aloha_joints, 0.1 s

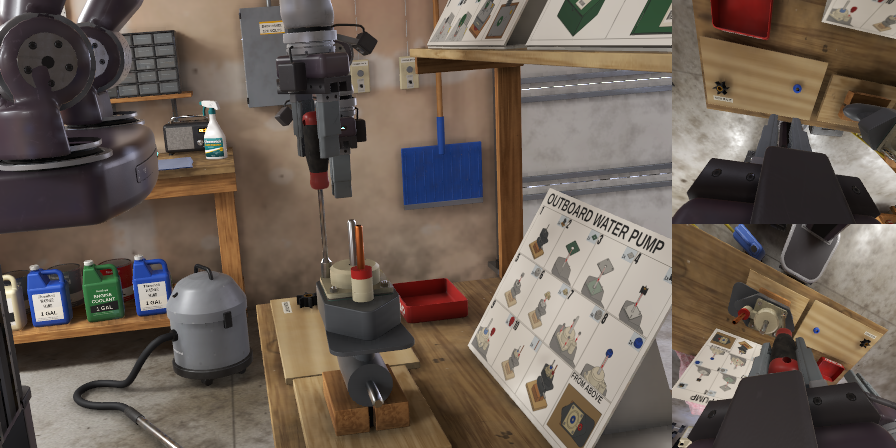R joints -22 13 17 112 -1 39 166, 377 -63 391, 0 -1 -100, -59 81 0, 34. L joints -1 32 18 105 0 25 1, 437 184 283, 0 0 -100, 1 -100 0, 19. Torso joints 986. Base. Camera 267 -1110 533, 12 97 -23, 99 -14 -7
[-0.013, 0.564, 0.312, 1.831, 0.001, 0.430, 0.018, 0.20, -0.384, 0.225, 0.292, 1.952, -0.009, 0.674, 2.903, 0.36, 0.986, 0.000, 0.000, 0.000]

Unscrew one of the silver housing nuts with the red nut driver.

[-0.013, 0.563, 0.312, 1.832, 0.001, 0.430, 0.019, 0.20, -0.383, 0.223, 0.294, 1.951, -0.010, 0.674, 2.599, 0.00, 0.986, 0.000, 0.000, 0.000]
